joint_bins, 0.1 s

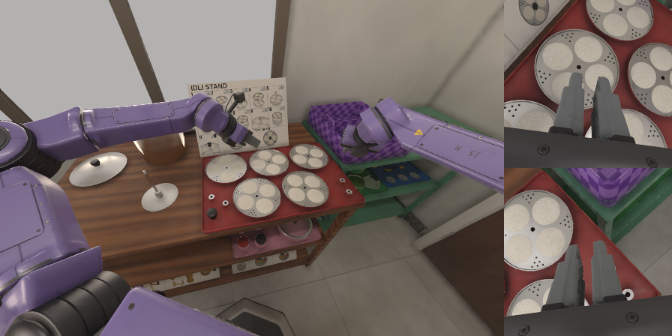R joints 119 38 73 95 55 85 39, 636 -157 941, 60 -5 -80, -7 -100 1, 14. L joints 135 55 54 109 96 47 1, 583 156 940, 55 -46 -70, -59 -80 6, 14. Torso joints 567. Base. Head 17 45. Camera 128 24 1286, 68 21 -71, 29 -96 0

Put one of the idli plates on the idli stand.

123 122 128 119 127 125 131 38 121 111 128 114 125 126 140 39 128 128 128 128 128 128
